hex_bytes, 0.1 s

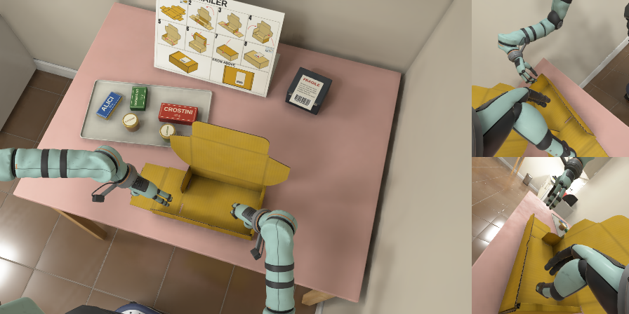R 16 1191 294, -5 100 3, -72 -6 70, 25, tips 13 21 104, 18 59 106, 3 59 105. L -242 1147 347, -4 100 3, -97 -4 25, 81, tips 12 10 103, 18 -89 104, 3 -90 105. Base. Camera 2080, 0 93 38, 100 0 0

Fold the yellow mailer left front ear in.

8448358098057EE8C7A99800800800800800800800800800800800800800800800000800800800800800800800800800800800800
